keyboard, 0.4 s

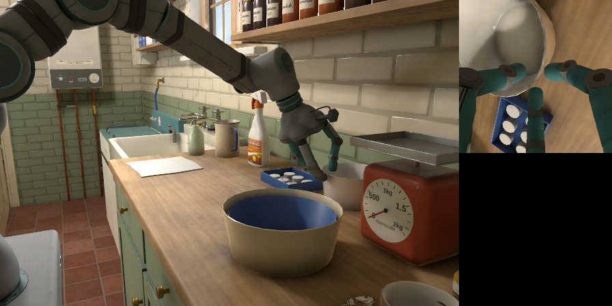R 231 245 907, 46 89 7, -87 46 -14, 28, tips 0 -24 179, 20 12 179, -20 12 179. Camera 336, 0 21 98, 100 1 0

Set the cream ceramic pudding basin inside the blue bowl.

> d3 f12 x10 thumb 0 1 1 index 0 0 1 middle 0 -1 1
